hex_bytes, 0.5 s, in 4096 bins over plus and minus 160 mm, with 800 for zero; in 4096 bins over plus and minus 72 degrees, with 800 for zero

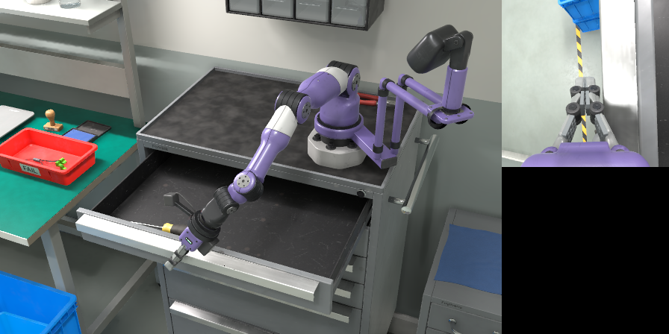R -199 897 971, -60 80 3, 40 27 87, 0. Camera 963, -2 56 83, 100 4 0

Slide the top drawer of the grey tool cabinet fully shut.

87DB3B73478580D7ADFFF
